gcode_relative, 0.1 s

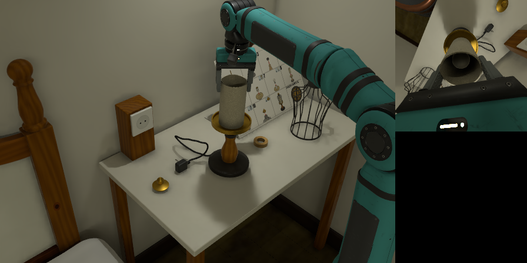R 617 -143 304, 0 1 -100, 65 76 0, 79. Camera -117 668 938, 60 -54 -59, -67 -74 1

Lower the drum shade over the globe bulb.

G91 G1 X0.1 Y0.3 Z-0.2 A0.0 B0.0 C0.0 S95.4
